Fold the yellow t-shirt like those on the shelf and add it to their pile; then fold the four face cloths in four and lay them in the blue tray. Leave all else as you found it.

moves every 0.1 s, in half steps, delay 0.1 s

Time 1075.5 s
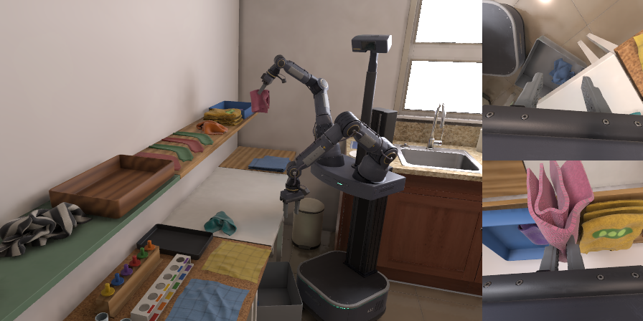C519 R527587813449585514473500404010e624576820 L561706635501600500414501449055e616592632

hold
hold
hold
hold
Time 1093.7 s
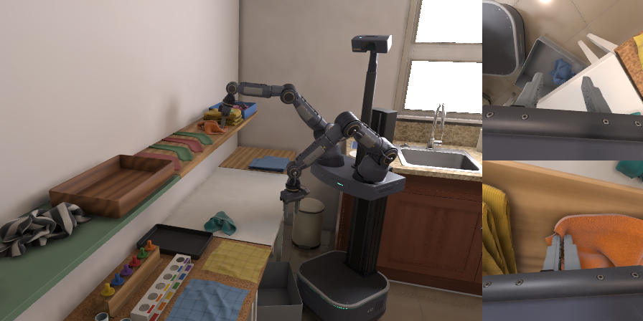C519 R472624749474597500500500400004e566576747 L561706635501600500414501449055e616591632

R517446493
R527444486499498503500
R539438479500494504500
R549436477500494504500
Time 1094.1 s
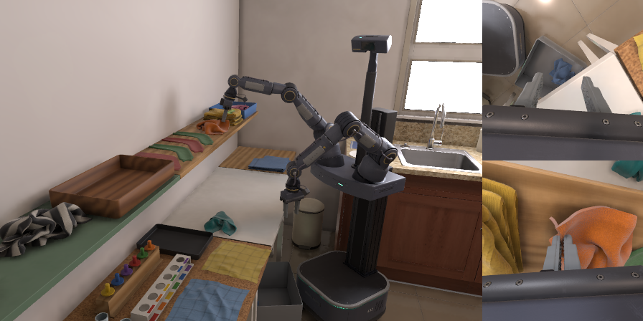C519 R477612746472596500501500400004e570571747 L561706635501600500414501449055e616591632

R548438475500494504500e542468491 L503498501501498502497
R546438476500494504500 L505490511506488508500
R549440477500492504500 L509480520510478513500
R559454486501492502500 L508474525512472517500
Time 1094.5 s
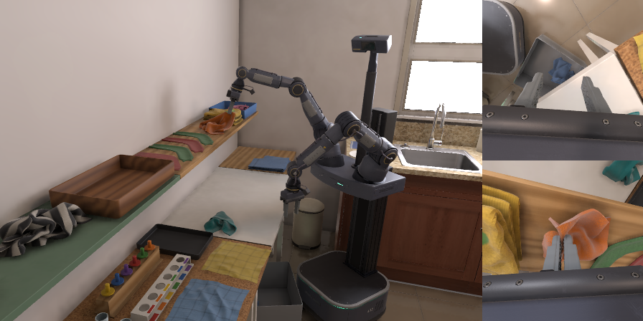C519 R486600741469595498506500400004e580564747 L562704637496600503418499442052e619589631

R569470494500490500500 L509474527512470519496
R572478500499490498500 L508476525514470518500
R574478501499490498500 L508476525514470518500
R574480501500490496500 L508476525513470516500
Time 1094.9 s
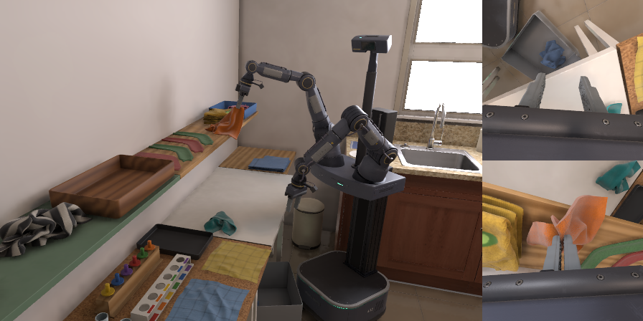C519 R500594740470595496512500401004e594556753 L563699642482598510433495426048e625582630

R574480499500490496500 L508474525513470516496
R574480499501490497500 L508474525514472518500
R574480501501490497500 L508474525512472519500
R574478501501490497500 L510474524512472517500
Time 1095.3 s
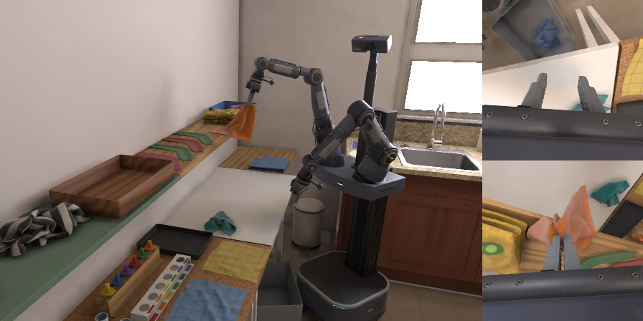C519 R514591740472596495519500402004e605553764 L564694647468594514450496413044e631577631

R574482501501490497500 L508474525513470516496
R571502504500490496500 L508474523514470518500
R569524510500490496500 L508474525514474518500
R571534513502488495500 L504478535514494518500
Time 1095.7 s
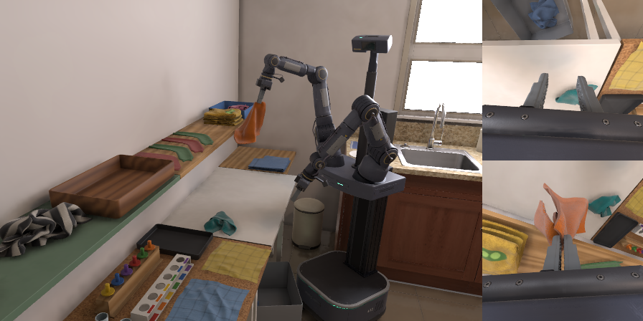C519 R527590741474596493525500403004e610555782 L566689651455588514468499405040e635572634

R571534513502488495500 L502484549515514520500
R570536511502490495500e490544593 L501486554516526522500
R570536511502490495500 L501484554517528523500
R570534511499490494500 L501484554517528523500
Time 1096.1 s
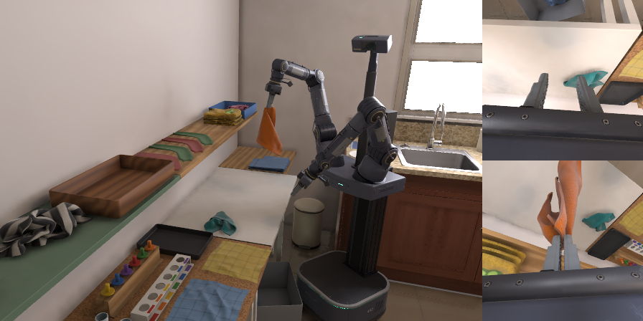C519 R541598743477597493532500405004e609563801 L566686661446579528459504409040e640578621

R566538513499490494500 L502484556517528523500
R543552508500492496500 L502484556517528523500
R513568501501494497500 L502482556517528523500
R496576495502494499500e498508510 L501484554518528521500
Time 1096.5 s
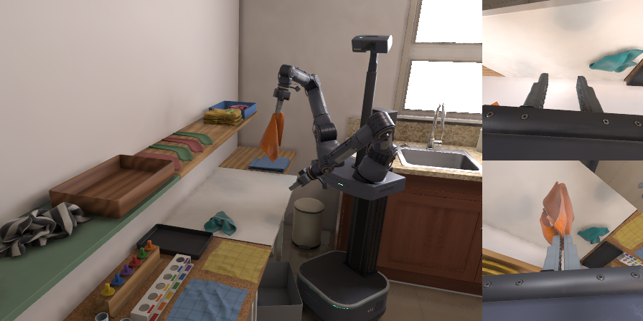C519 R551609745481598492538500408004e609569810 L566682674441564550439505421040e645594606

R493576494500494500500e495506509 L503482553518526521500
R496578495498494501500e496504506 L506482554517526523500
R497578497500494500500 L506482556517528523500
R497576497 L506484554516528522500
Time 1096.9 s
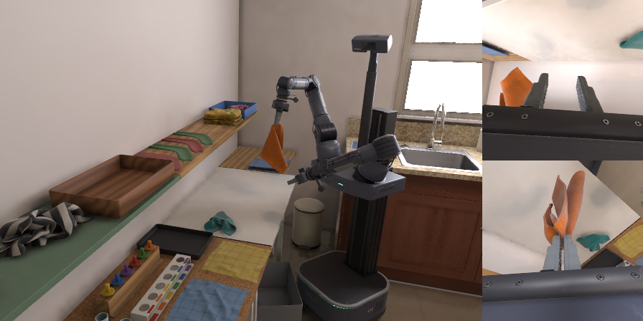C519 R549624744481598491541500409004e608569811 L566679683443550565426504433040e649616595

R496570495500496500500e496496491 L505484548515524520500
R497544499e496500495 L504488531510516513500
hold
hold
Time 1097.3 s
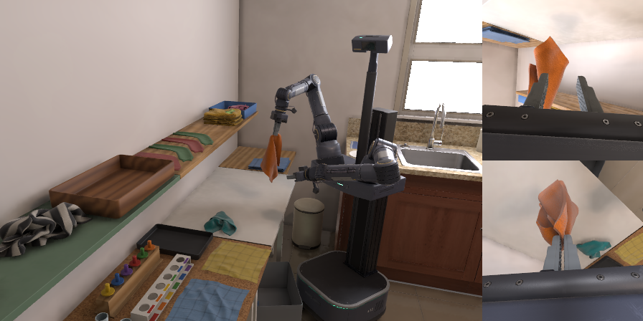C519 R548636743482598491543500410004e608569809 L567677691449538577417500444040e650633592

R503498501
hold
hold
L501500502
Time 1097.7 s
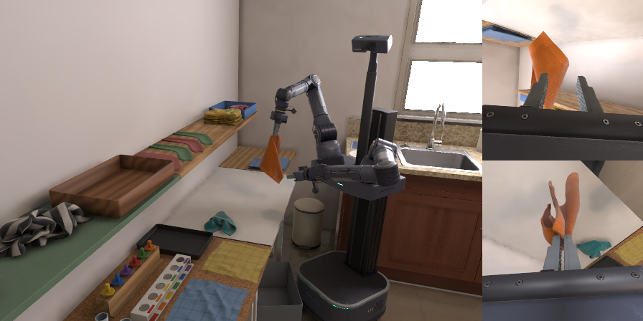C519 R548636743482598491543500410004e608569809 L567677691449538577417500444040e650634592

hold
L501500502
hold
L502500499501500502500
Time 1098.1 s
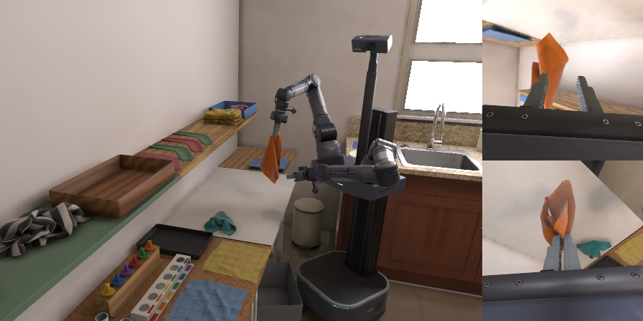C519 R548636743482598491543500410004e608569809 L567677691449538577417500444040e650634592

hold
hold
hold
hold
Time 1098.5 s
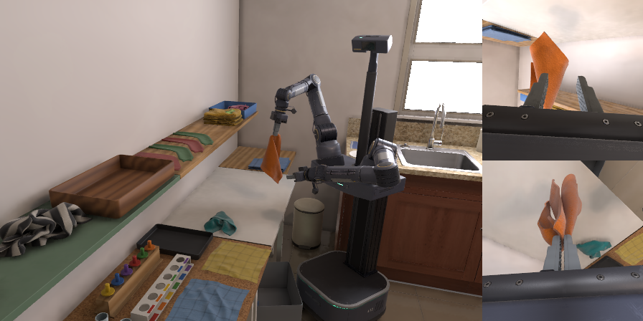C519 R548636743482598491543500410004e608569809 L567677691448537577417500444040e650635592

hold
hold
hold
hold
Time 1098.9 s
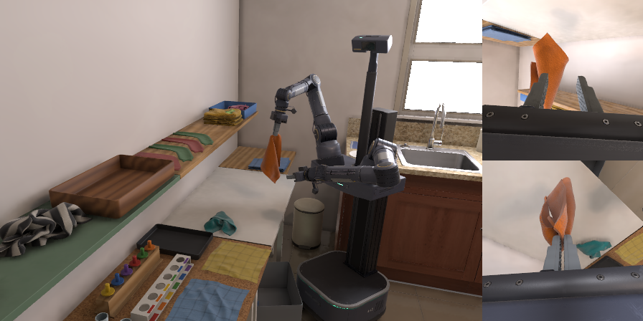C519 R548636743482598491543500410004e608569809 L567677691448537577417500444040e650635592

hold
hold
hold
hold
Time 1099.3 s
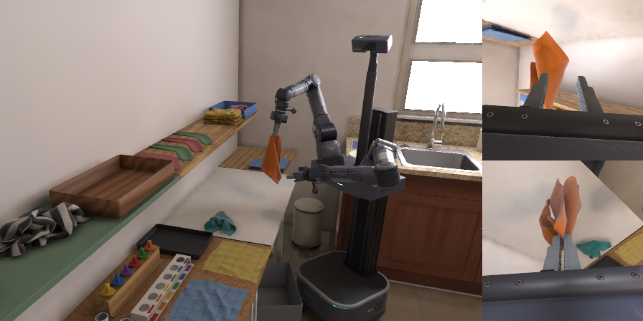C519 R548636743482598491543500410004e608569809 L567677691448537577417500444040e650635592

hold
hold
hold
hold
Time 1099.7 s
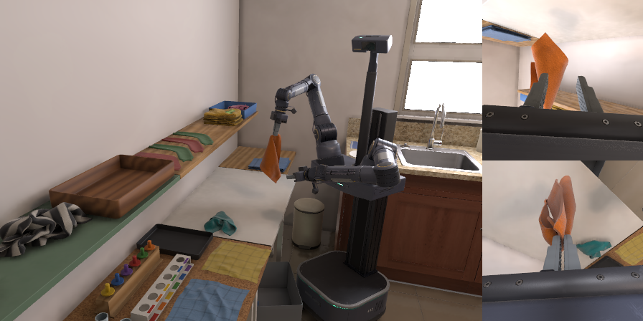C519 R548636743482598491543500410004e608569809 L567677691448537577417500444040e650635592

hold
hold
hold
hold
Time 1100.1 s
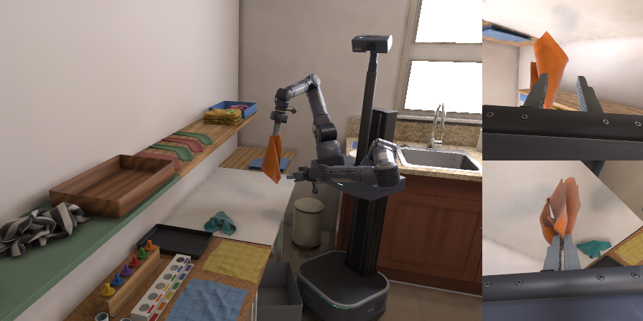C519 R548636743482598491543500410004e608569809 L567677691448537577417500444040e650635592

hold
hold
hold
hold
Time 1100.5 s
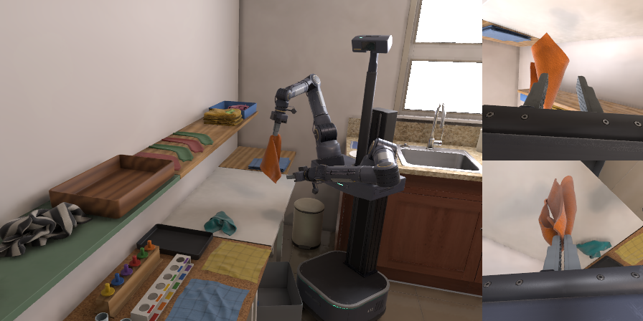C519 R548636743482598491543500410004e608569809 L567677691448537577417500444040e650635592

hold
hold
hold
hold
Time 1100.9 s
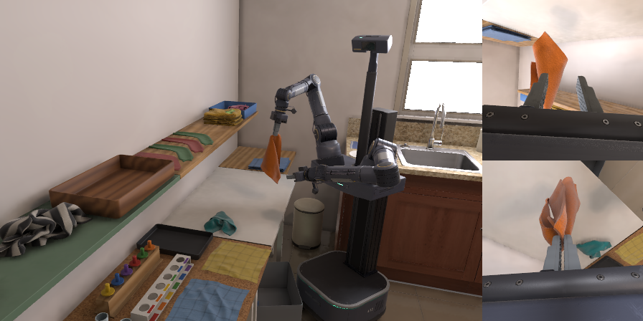C519 R548636743482598491543500410004e608569809 L567677691448537577417500444040e650635592

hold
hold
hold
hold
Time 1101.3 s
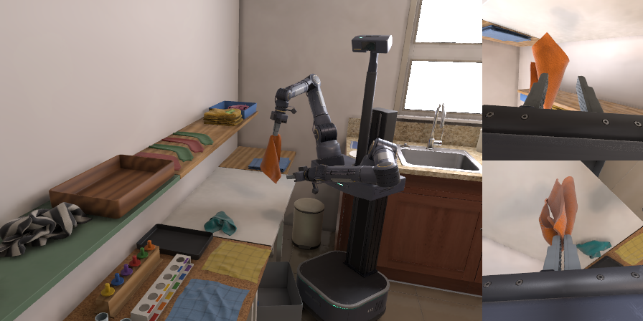C519 R548636743482598491543500410004e608569809 L567677691448537577417500444040e650635592

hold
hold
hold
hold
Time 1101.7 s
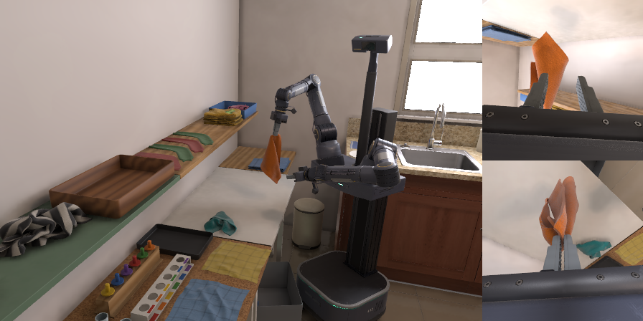C519 R548636743482598491543500410004e608569809 L567677691448537577417500444040e650635592

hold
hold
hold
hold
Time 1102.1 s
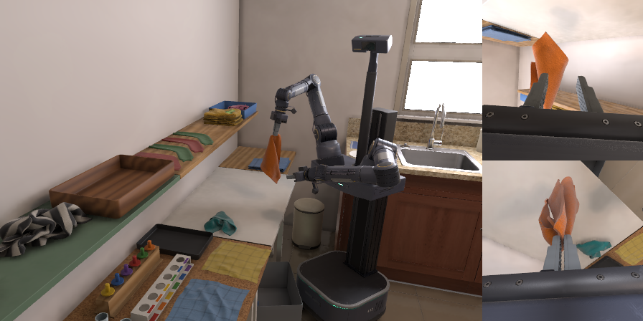C519 R548636743482598491543500410004e608569809 L567677691448537577417500444040e650635592

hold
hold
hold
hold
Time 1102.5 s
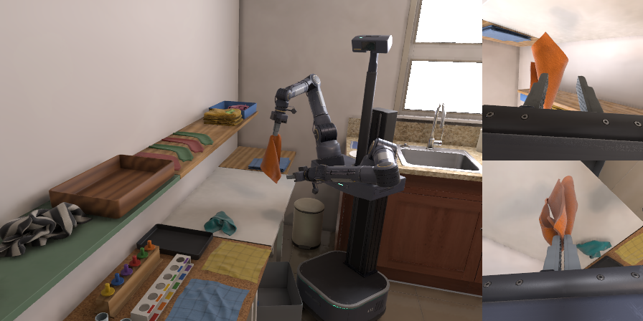C519 R548636743482598491543500410004e608569809 L567677691448537577417500444040e650635592

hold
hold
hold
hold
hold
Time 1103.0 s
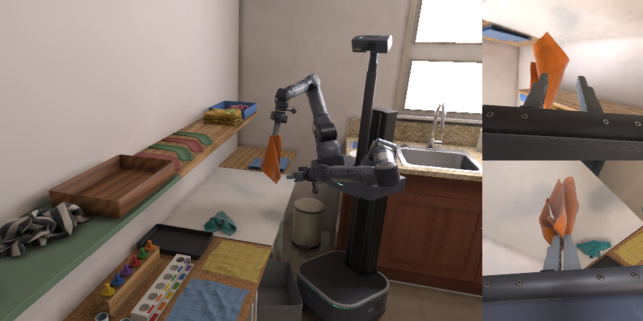C519 R548636743482598491543500410004e608569809 L567677691448537577417500444040e650635592

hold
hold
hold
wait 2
R499498494500506500500 L504496516500496500500
